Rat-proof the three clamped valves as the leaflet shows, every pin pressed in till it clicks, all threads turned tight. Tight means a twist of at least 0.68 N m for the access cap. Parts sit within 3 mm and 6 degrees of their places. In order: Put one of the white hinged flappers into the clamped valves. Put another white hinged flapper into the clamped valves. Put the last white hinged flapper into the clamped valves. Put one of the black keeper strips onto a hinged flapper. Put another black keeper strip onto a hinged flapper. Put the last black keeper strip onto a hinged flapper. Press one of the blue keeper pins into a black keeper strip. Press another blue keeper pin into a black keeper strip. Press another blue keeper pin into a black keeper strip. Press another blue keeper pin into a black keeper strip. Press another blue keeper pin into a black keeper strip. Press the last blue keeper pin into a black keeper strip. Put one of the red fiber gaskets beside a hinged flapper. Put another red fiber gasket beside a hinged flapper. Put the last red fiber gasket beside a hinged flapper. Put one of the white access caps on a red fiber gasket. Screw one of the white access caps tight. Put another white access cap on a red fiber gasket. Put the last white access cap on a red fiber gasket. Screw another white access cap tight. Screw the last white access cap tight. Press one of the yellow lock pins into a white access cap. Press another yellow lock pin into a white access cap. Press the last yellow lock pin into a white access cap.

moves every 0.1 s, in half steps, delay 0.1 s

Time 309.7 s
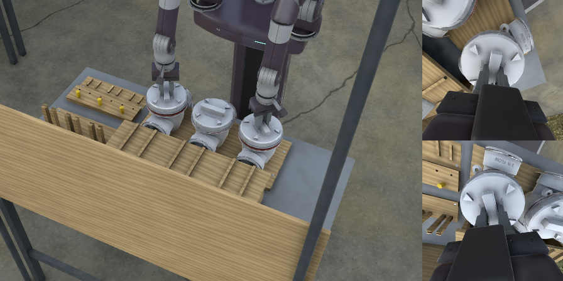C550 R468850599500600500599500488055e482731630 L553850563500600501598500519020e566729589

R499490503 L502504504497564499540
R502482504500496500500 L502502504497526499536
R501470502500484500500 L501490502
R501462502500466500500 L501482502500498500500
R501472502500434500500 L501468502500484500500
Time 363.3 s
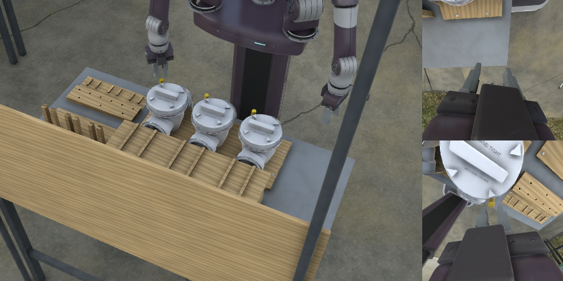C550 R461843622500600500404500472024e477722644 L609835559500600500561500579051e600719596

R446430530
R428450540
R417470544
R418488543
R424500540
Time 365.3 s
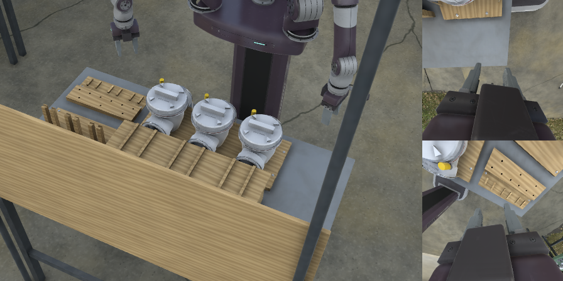C550 R430834638500600500404500472050e465720657 L608835559500600500561500579051e600719596

done
